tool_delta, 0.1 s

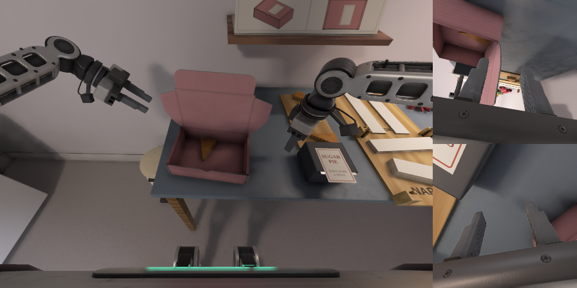R 236 386 299, -1 100 0, -70 -1 -72, 53. L -225 330 409, 70 71 1, -2 0 100, 42. Base. Head 0 53. Camera 489, 0 80 60, 100 0 0

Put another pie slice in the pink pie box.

R514446497501501482500 L500500500 B500500500
